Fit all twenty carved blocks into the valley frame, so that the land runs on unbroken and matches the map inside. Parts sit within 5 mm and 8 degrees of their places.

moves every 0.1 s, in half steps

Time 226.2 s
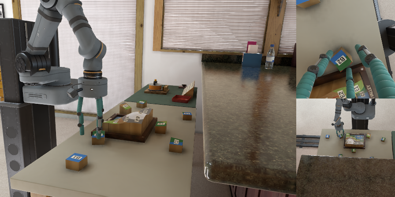C513 R451580448499600501401499486067e417461465

R502514500498498498460
R500508500498498498460
R500504500500500500460
R500502500500502500460
R500500500500500500460
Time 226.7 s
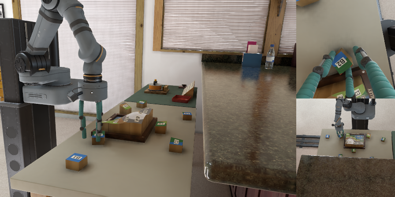C513 R451582448500600500401500486053e418462465

R500500500500500500460
R500500500500500500460
R500500500500500500460
hold
hold
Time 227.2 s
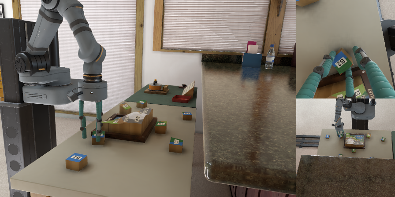C513 R451582448500600500401500486052e418462465

hold
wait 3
R500488500
R502470500
R504442502500502500500
R505418510500510500500
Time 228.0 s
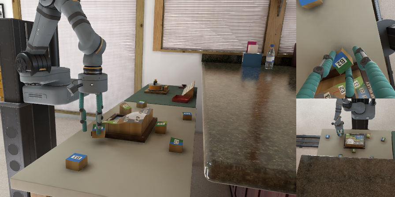C513 R451573449500600500401500488052e414459467

R509406529500528500500
R518408550500548502500
R528430573502568502500
R534454589502582500500
R535478598502590500500
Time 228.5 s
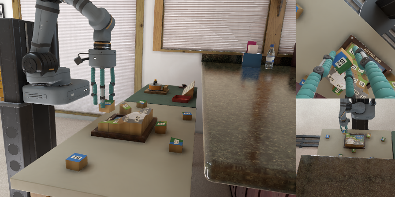C513 R457554466500600499410500543052e407452478

R535492598502590500500
R535500598502592500500e526502522
R535500598502592500500e526508520
R533502599502592498500e534506525
R533506597502592498500
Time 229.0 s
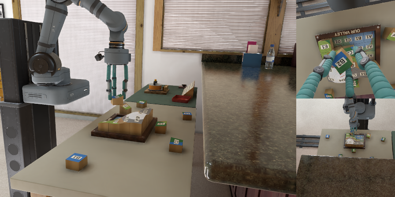C513 R467554495499600499482501598052e417453487

R532526587502584498500
R527544575502570500500
R517544552502548498500
R511536529502528498500
R503520512502514498500
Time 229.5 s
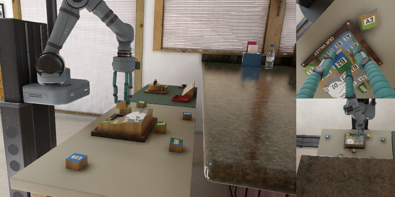C513 R471563507498600499521501598052e426456492

hold
hold
hold
hold
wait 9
R500522500
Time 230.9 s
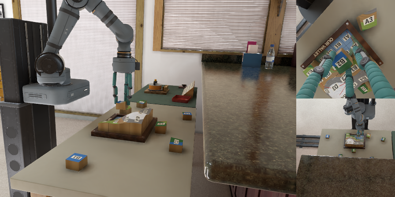C513 R471564507499600500522500598052e426456492

R502542500
R502548500
R500544498
R498536498
R500528498
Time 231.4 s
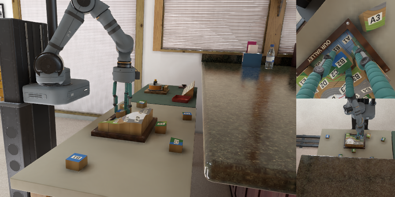C513 R471575507499600500522501598052e432460494

R500524498
R498522498
R498516498
R500510498
hold
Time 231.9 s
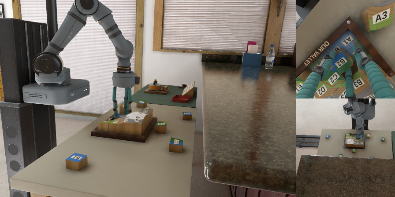C513 R471580506499600500522501598052e435462495

hold
hold
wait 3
R500502500500500500510
R500502500500500500508
hold
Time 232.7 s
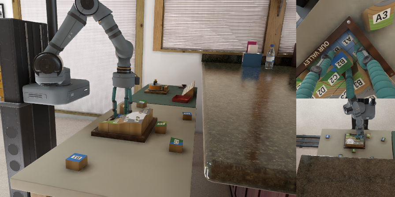C513 R471580506499600500522501597060e435462495

hold
R500496500
R500486500
R502472500
R500452500
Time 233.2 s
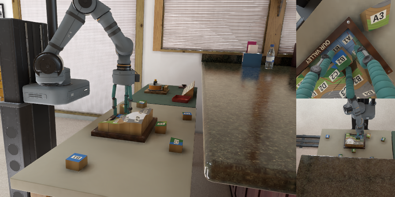C513 R471576506499600500522500598060e433460494

R494440501
R475450506
R457472512
R436494518
R428508522
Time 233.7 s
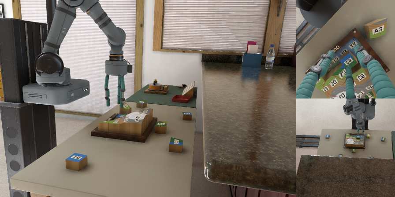C513 R461567509499600499522501598060e422455493

R442530517
R467550509
R488550503
R498536502e513514509
R504522500e511516507
